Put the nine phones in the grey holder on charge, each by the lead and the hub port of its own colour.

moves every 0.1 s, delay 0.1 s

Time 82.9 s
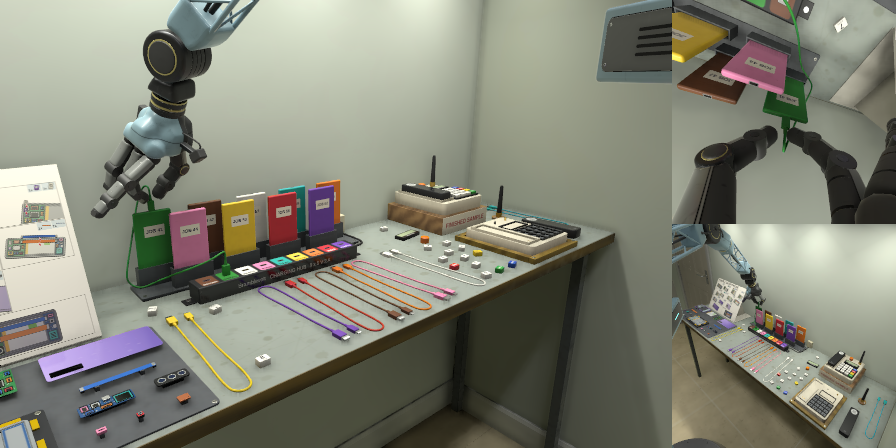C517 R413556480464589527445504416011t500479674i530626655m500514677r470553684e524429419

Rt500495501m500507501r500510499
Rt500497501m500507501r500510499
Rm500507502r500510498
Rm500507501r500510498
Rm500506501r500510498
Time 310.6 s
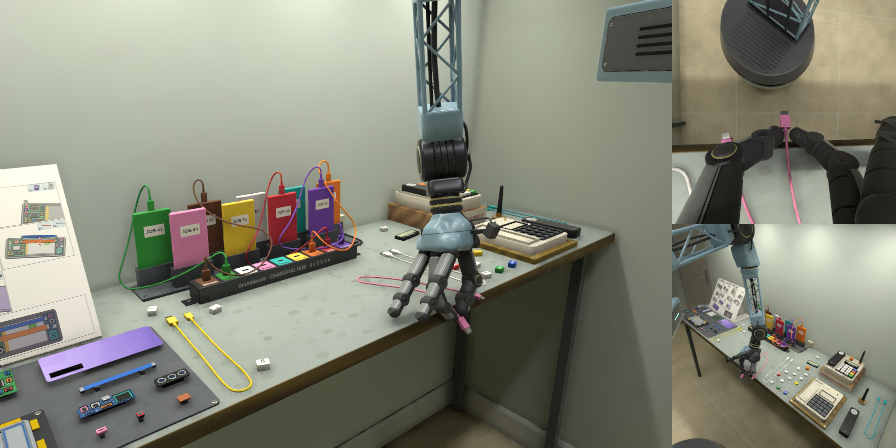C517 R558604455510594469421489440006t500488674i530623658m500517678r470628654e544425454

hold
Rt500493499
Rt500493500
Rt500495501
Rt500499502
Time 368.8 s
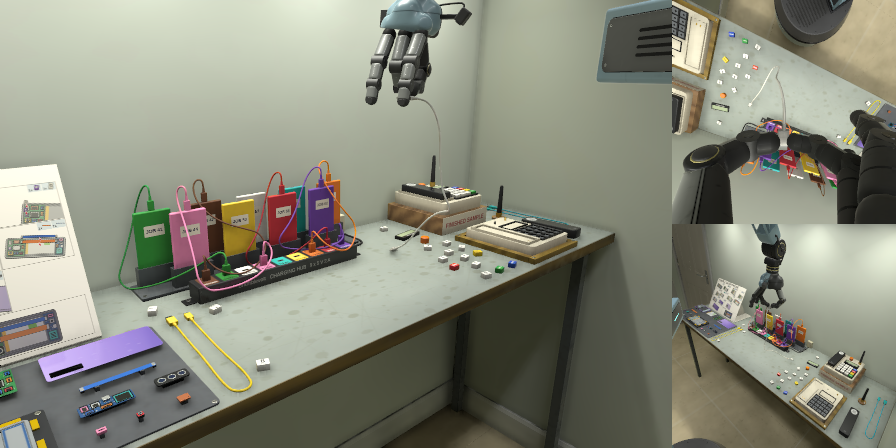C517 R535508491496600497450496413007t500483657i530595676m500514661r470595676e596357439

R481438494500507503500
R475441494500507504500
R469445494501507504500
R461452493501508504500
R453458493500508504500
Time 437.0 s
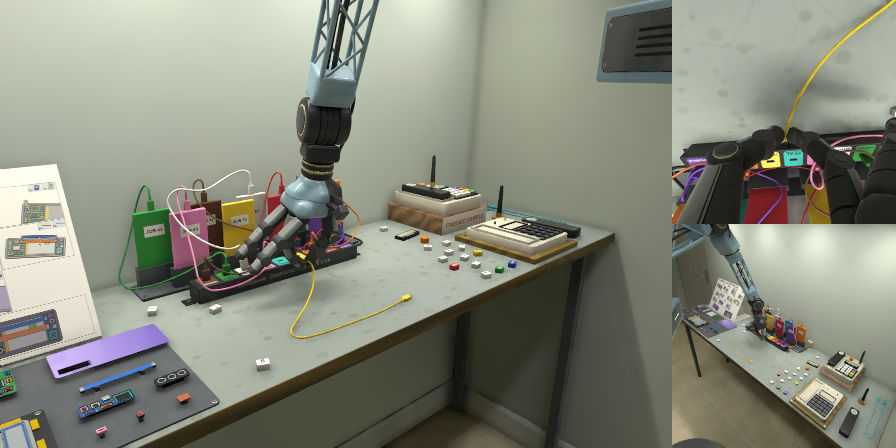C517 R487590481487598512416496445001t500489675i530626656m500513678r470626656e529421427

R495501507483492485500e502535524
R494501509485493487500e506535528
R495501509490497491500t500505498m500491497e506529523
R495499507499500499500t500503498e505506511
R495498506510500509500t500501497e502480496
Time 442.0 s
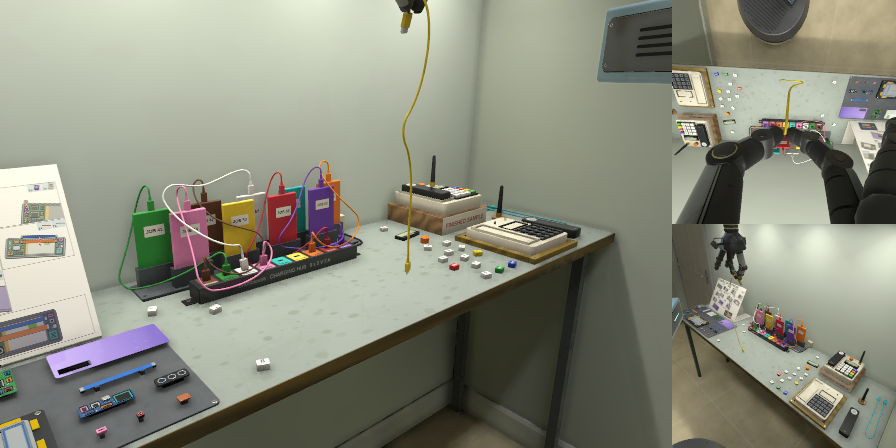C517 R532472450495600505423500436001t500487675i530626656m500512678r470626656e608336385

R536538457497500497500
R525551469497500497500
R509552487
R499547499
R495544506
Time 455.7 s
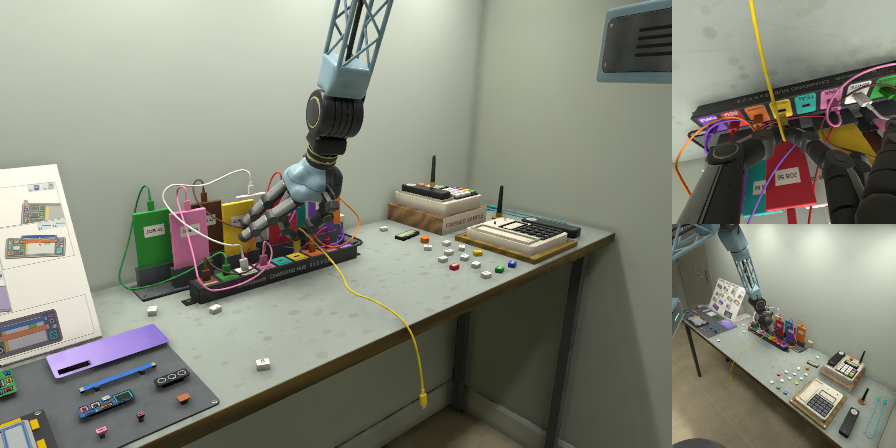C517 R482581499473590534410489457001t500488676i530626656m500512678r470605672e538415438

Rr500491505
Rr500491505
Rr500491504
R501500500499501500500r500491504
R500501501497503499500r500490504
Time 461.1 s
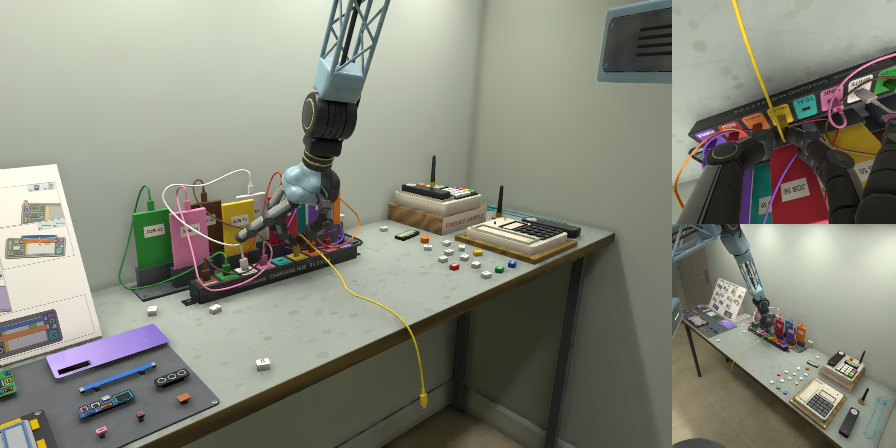C517 R481585499476593527407485467001t500488675i530626656m500512678r470533680e537418440

Rt500503500m500493498r500498499
hold
R502507500500500501500
R502508500
R502509500499500501500t500501499m500495498
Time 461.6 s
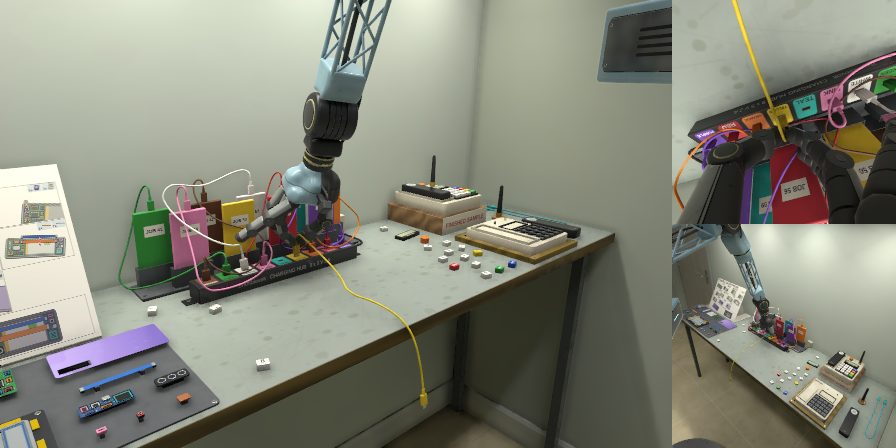C517 R481585499475593527407484467001t500489675i530626656m500513678r470531678e538418441

R501510499m500492497
R501511500t500501500
Rt500502501
Rt500503501m500493498
Rt500503501m500493498
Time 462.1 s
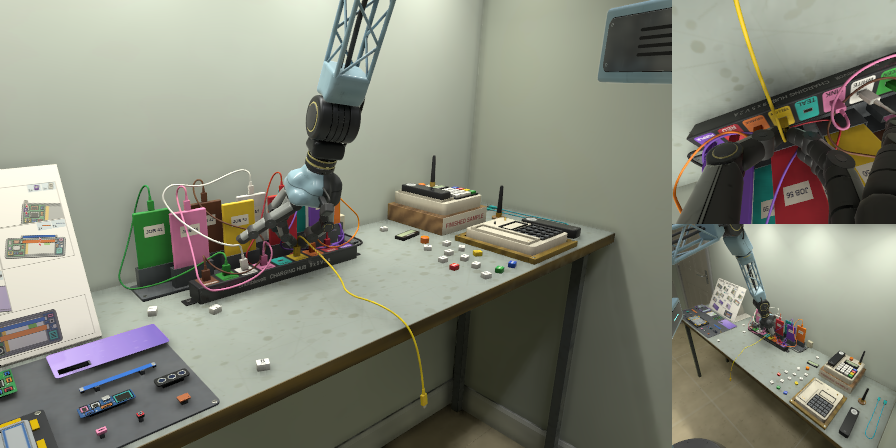C517 R482586500474593527407483467001t500489675i530626656m500513678r470531678e539419443

hold
hold
R500507499
hold
R500504499
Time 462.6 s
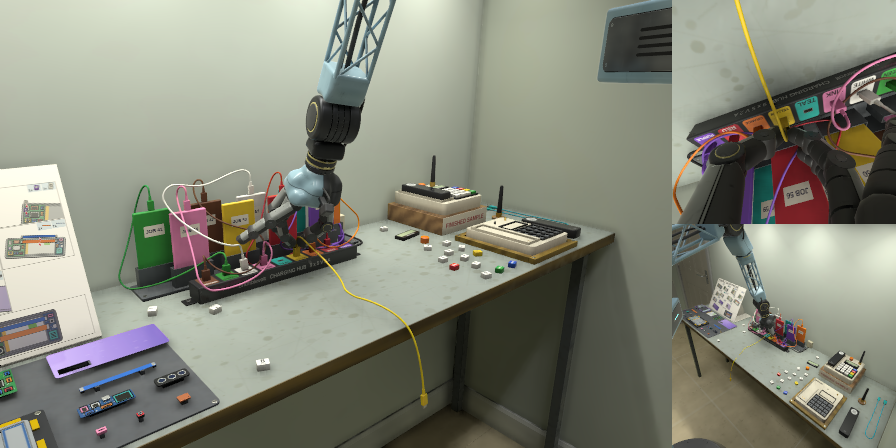C517 R482586500474593527407483467001t500490675i530626656m500514678r470531678e539419443

R500500500
R500499500t500499499m500493498
Rm500492497
Rt500499498m500491497
Rt500501497m500491496
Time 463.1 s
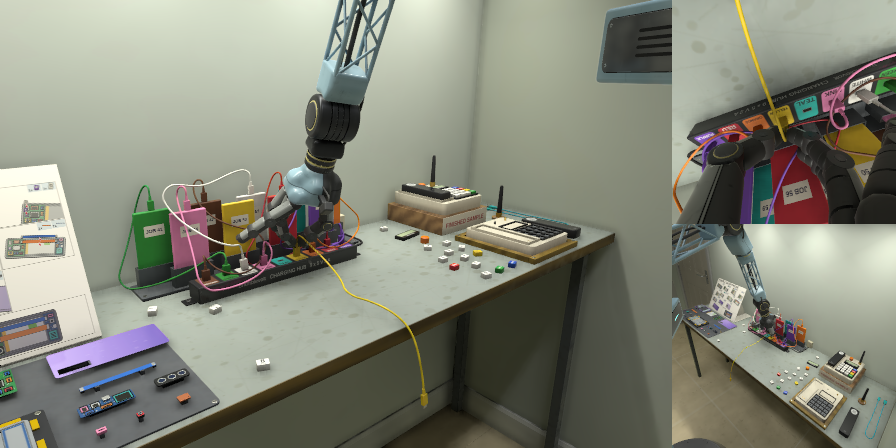C517 R482586499474593526407483467001t500488675i530626656m500513678r470531678e539418443

R501500500t500502499
Rt500496501m500503499r500506500
Rr500509501
Rm500504499r500509501
Rt500498501m500505500r500509501
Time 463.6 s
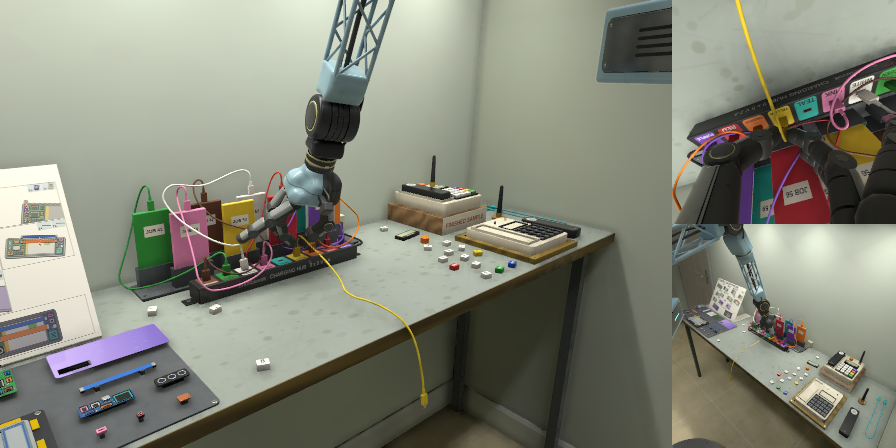C517 R482586500474593526407483467006t500485675i530626656m500514677r470537679e539419443

Rm500506501r500509501
Rm500507501r500509501
Rm500507501r500509500
Rr500509500
Rr500510500
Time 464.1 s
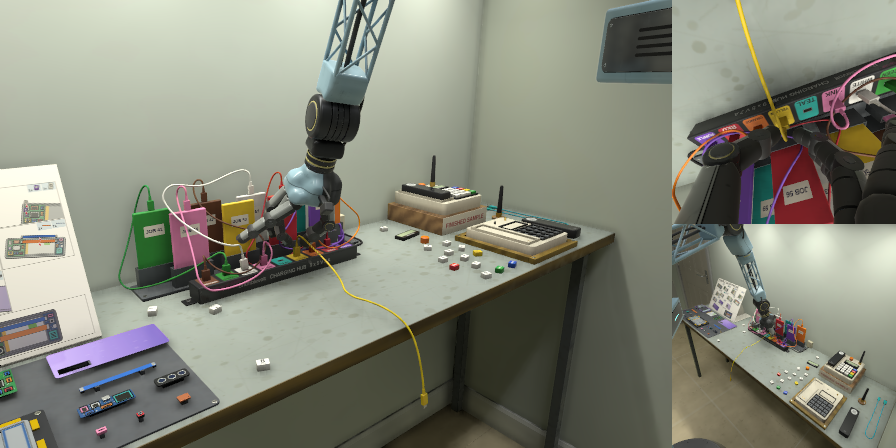C517 R482586500474593526407483467016t500483676i530626656m500523678r470550680e539419443

Rr500510500
Rr500510499
Rr500510499
Rr500510499
Rr500510499
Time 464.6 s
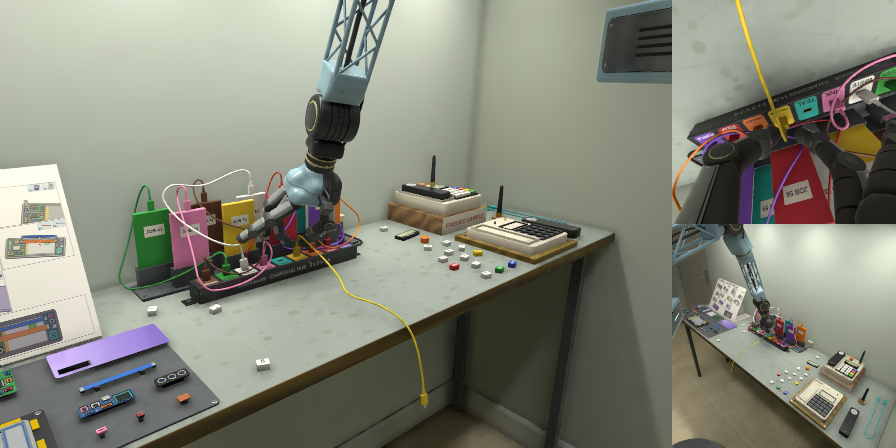C517 R482586500474593526407483467018t500483676i530626656m500525678r470565680e539419443

R502496499r500510498
R503490497r500510498
R505482495r500510498
R506477493r500509497
R507476493r500509497
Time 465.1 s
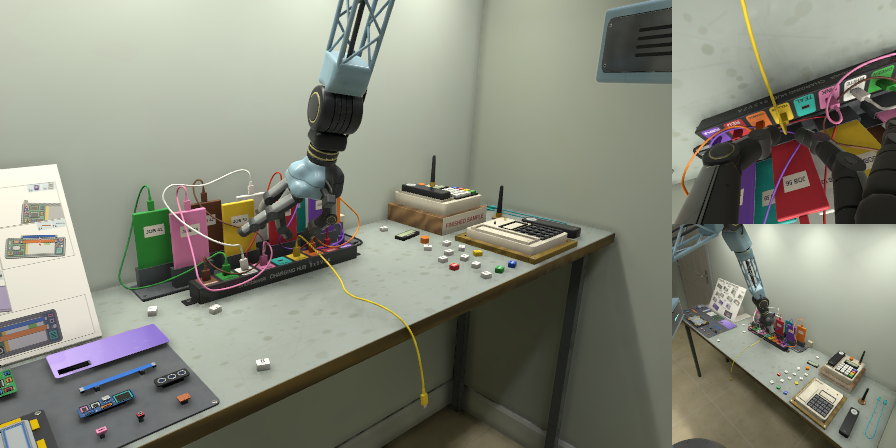C517 R483581498474593527407483467018t500483676i530626656m500525678r470580677e540415442

R506477494r500509497
R504485496r500509497
Rr500509496
Rr500509496
R500500500r500509496
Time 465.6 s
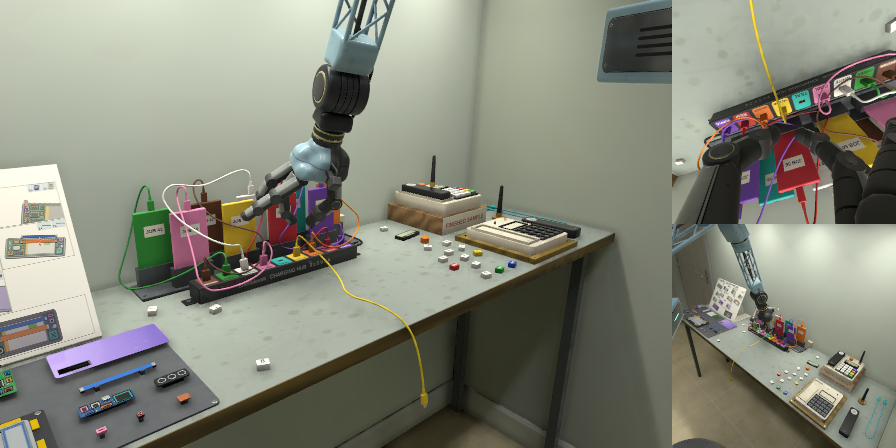C517 R485573496474593527407483467018t500483676i530626656m500525678r470594672e543406440

Rt500492500m500506500r500497503
R501499500t500493499r500497503
Rt500493499r500506498
Rt500492500
Rt500490501r500509495
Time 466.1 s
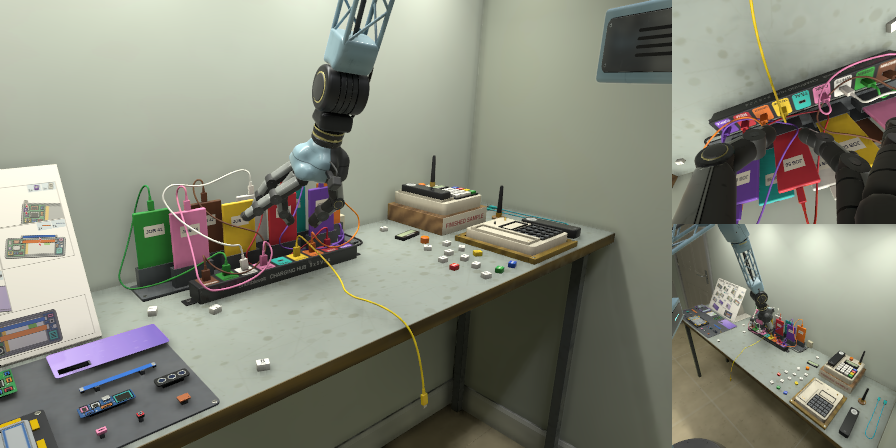C517 R485573496474593526407483467030t500476675i530626656m500530678r470600671e543406439

Rr500507496
hold
Rr500504498
hold
Rr500502499
Rr500502499
Rr500502499
Rr500502499
R501500499r500502499
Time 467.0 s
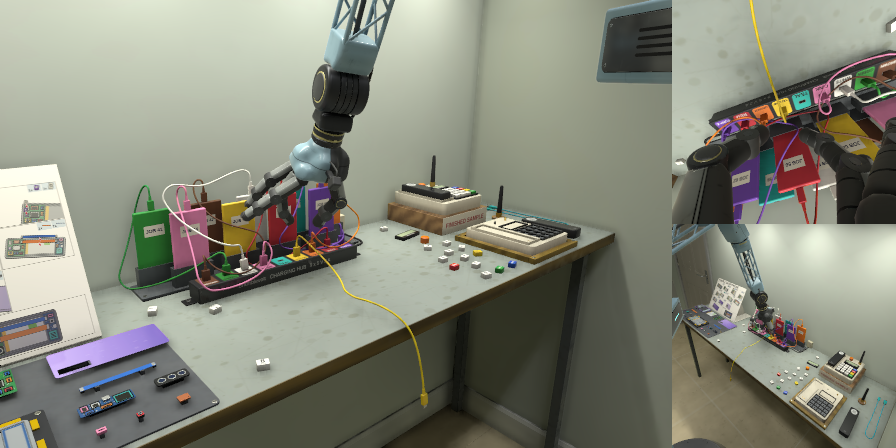C517 R486573496474593526407483467039t500468676i530626656m500531678r470611665e543406439

R508501491r500502499
R517503479r500502499
R528505466r500502499e513488509
R536507458r500502499e517488514
R540507453r500502499e518490516
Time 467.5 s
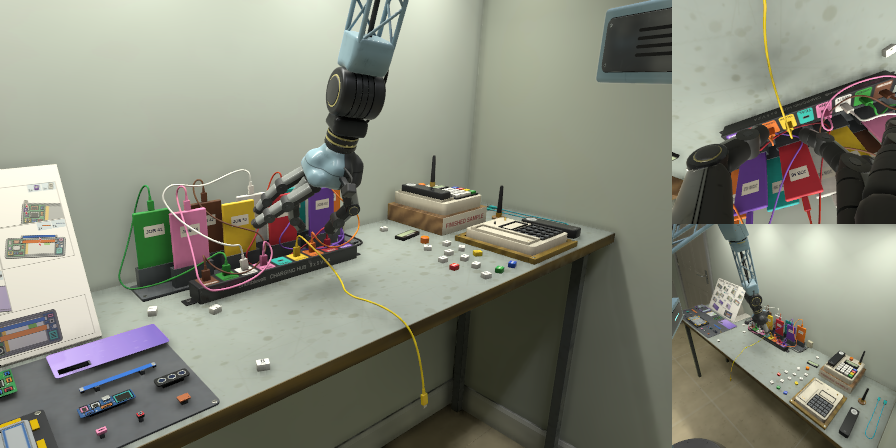C517 R494575486474593527407483467039t500468676i530626656m500531678r470614664e545403441

R541508451r500502499e516494516
R541509450500500499500r500502499e513498515
R541510450r500502499e509503513
R541511450r500502499
R541512450r500502499
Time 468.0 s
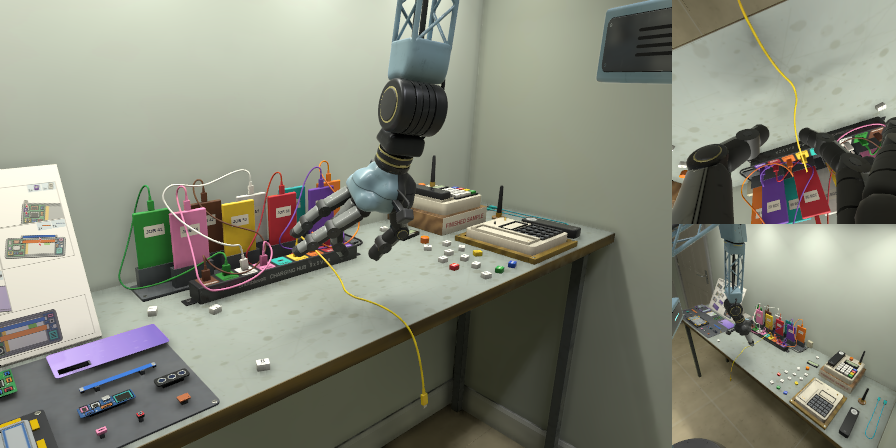C517 R513578463474593527407484467039t500468676i530626656m500531678r470617662e553400449

R541514450501496499500r500503498
R540517451502493498500r500503498
R539522453503490498500r500503498e481535500
R537528455504488497500r500503498e476546498
R532537463505487497500r500503498
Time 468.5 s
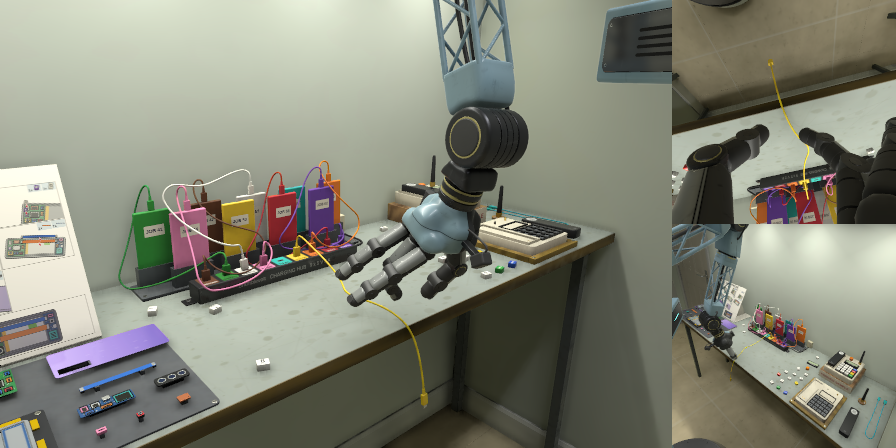C517 R536588435473592528411487457039t500468676i530626656m500531678r470622659e548411451

R525545471505487497500r500504497
R517551480504488497500
R511554488504490497500r500502498
R504550497503492498500r500503497e487555491
R498541502502494499500e494540497
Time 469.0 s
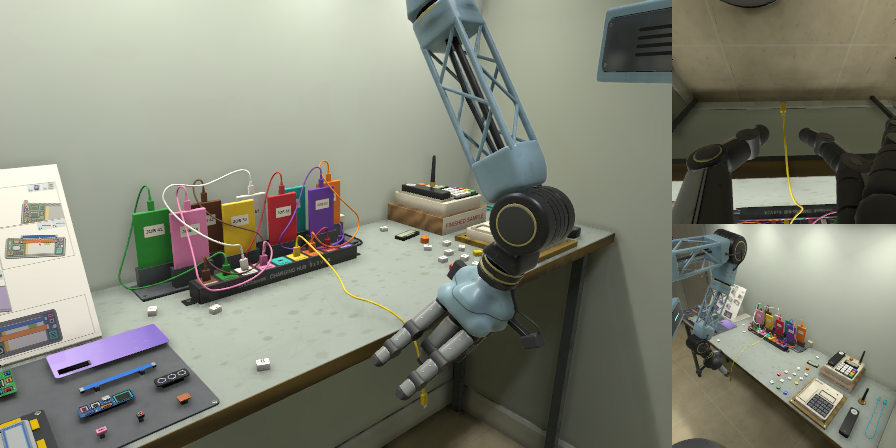C517 R546613423472591529421496438040t500468676i530626656m500531678r470626656e534443446

R497525505
R498510502500499500500
R499501500
hold
hold
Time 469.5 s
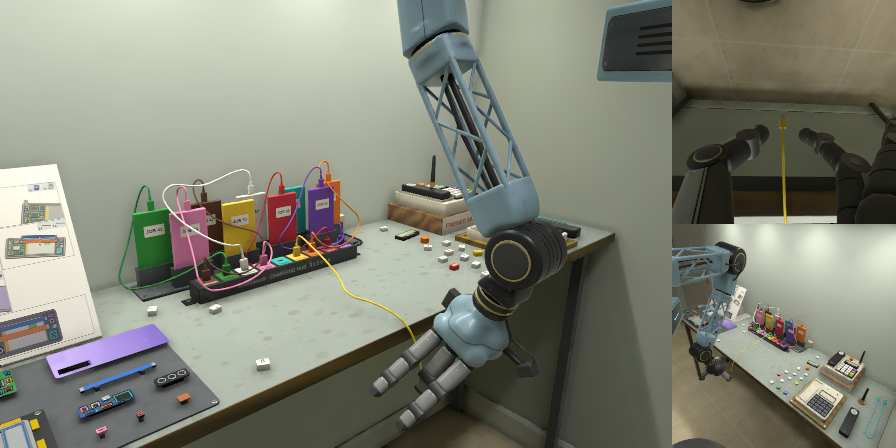C517 R545622424471591529424497435040t500468676i530626656m500531678r470628654e533455444

hold
R498504502498499497500
R496508505496498494500
R493510508493498491500
R492511508491497489500
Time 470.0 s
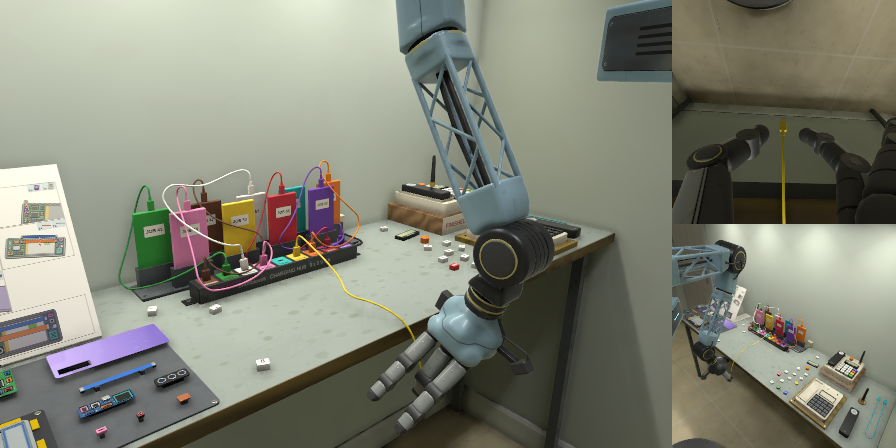C517 R544625425476594525425498434040t500468676i530626656m500531678r470628654e533454444

R491510510491497489500
R490508510492498491500
R491505509495499494500
R493502508
R496500504499500500500
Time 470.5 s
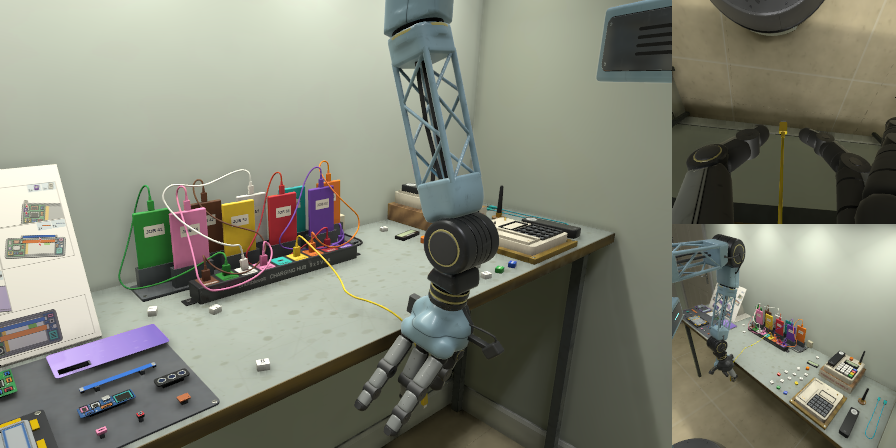C517 R540629430490599513428501431040t500468676i530626656m500531678r470628654e532448444

hold
hold
R500500500
hold
hold
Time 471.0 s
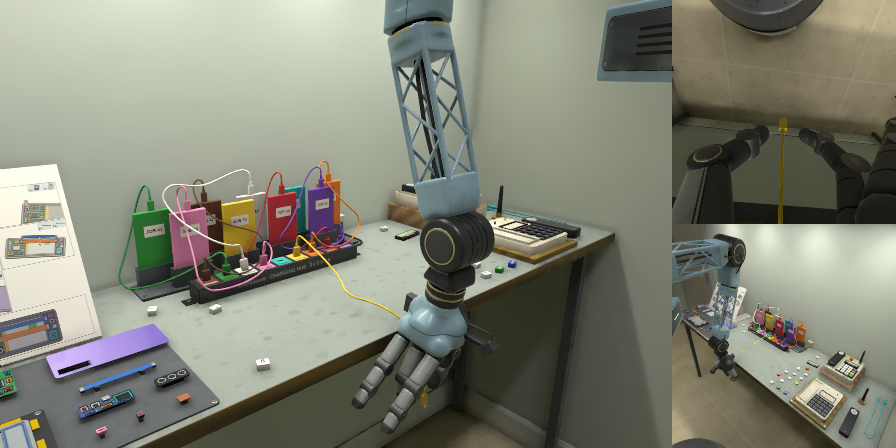C517 R539629431489599512428501431040t500468676i530626656m500531678r470628654e533447444

Rt500507501m500496501
hold
Rt500507501m500496501
Rt500509500m500496501
Rt500509499m500495500
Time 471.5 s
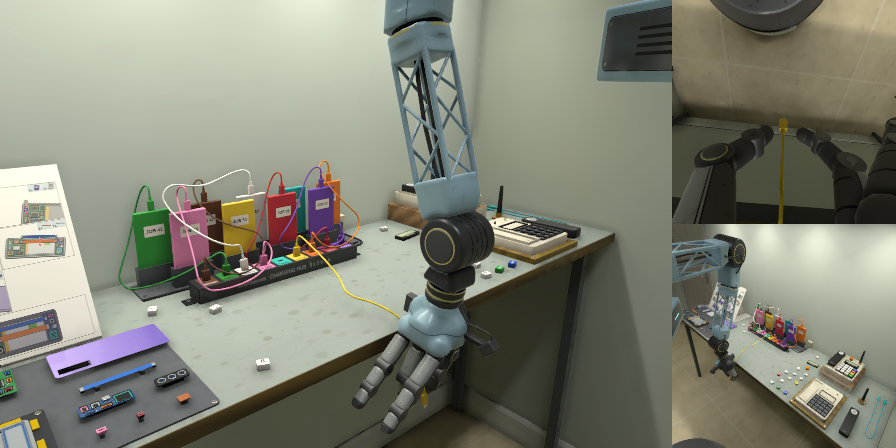C517 R539629431489599512428501431029t500474677i530626656m500527679r470628654e533447444

Rt500510499m500494500
Rt500510498m500494499
Rt500508498m500494499
Rm500494499
Rm500494499
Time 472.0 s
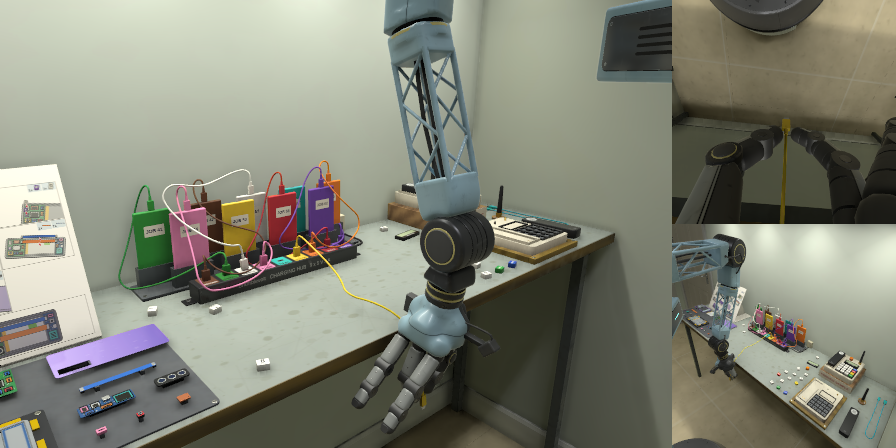C517 R539629431489599512428501431008t500487675i530626656m500519679r470628654e533447444

Rm500494499
Rt500502500m500494499
Rt500503500m500494499
R500496500t500504500m500494499
R501482499t500505499m500493498
